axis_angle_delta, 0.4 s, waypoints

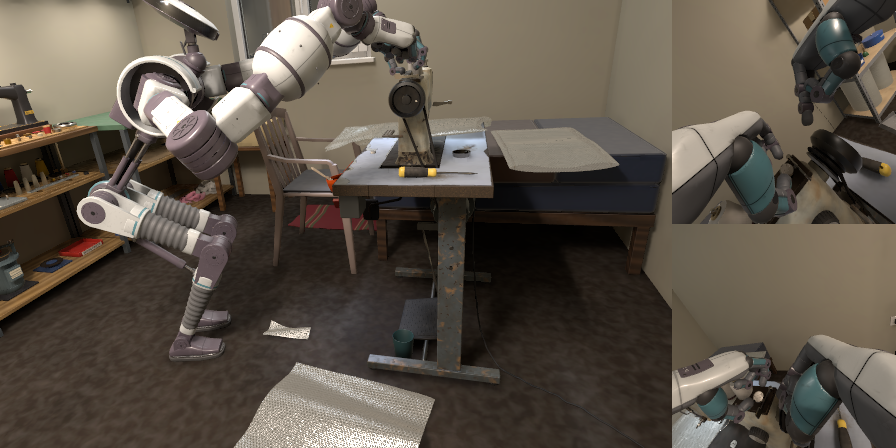R 811 -355 1071, 24 73 -64, 95 -32 -1, 0, tips 30 54 100, 26 60 154, 8 55 93. L 863 -275 1029, 26 -10 -96, -70 66 -26, 15, tips 24 -34 133, 26 -83 135, 9 -55 93. Base. Camera 522 -1602 1132, 6 92 -39, 99 -10 -8

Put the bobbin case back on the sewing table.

right position: 0.0 0.0 0.0; thumb: 0.0 0.0 0.0; index: 0.0 -0.1 0.0; middle: 0.0 0.0 0.0
left position: 0.0 0.1 -0.7; rotation: -0.97 -0.24 0.11 0.3; thumb: 0.0 0.0 0.0; index: 0.0 0.0 0.0; middle: 0.0 0.0 0.0
base: 0.0 0.0 0.0
